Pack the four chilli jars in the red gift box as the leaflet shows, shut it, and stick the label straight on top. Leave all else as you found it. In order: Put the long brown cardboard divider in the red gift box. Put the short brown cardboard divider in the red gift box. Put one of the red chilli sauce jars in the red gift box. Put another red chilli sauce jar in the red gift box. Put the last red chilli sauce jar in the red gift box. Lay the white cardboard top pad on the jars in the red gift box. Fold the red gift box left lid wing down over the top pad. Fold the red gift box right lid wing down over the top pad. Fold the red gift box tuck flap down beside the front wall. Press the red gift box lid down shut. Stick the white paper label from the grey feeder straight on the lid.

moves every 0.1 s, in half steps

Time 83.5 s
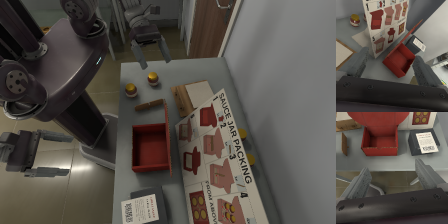C561 R427630283577563508521487403094e384525290 L490613360543546422424472441094e443522409

L500500500500500500460
L500504500498494507460
R500498503 L497512500495484516460
R500498503 L499522498490470530472
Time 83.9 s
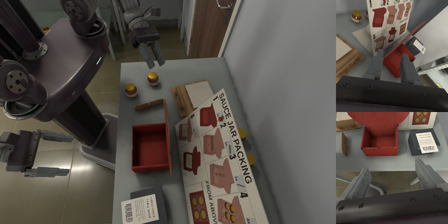C561 R427630283577563508521487403094e384525290 L490615360545548425431465436026e443522408

L498530497486456541500
L498536497481448547500
L496536498478444547500
L496534498476442544500
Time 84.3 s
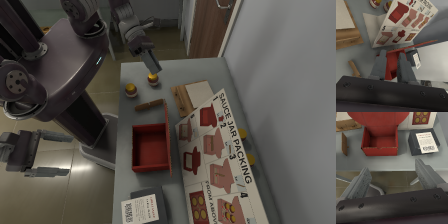C561 R427630283577563508521487403094e384525290 L489623359555554436475437426026e445524402

L494534499474440542500
L494532499473438541500
L496530501473436538500
L494530502472436536500
